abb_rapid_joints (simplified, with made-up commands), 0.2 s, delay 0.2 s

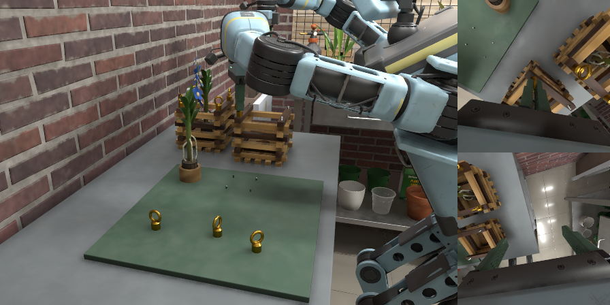R joints 158 41 -104 80 -64 106 -140, 534 -284 287, 0 0 -100, 0 -100 0, 110. L joints 134 18 -87 85 -78 99 -85, 529 56 163, 0 0 -100, 46 -89 0, 6. Torso joints 358. Base. Camera 253 1066 433, 27 -89 -36, -96 -29 0
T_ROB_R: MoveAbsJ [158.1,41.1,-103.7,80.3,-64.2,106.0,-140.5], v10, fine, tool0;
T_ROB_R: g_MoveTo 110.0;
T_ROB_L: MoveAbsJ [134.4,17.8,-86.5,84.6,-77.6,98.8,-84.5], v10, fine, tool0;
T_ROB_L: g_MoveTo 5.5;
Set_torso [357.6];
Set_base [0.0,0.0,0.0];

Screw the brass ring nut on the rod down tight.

T_ROB_L: MoveAbsJ [134.4,17.8,-86.6,84.6,-77.6,98.8,-84.8], v10, fine, tool0;
T_ROB_L: g_MoveTo 39.5;
Set_base [0.0,-0.1,0.0];
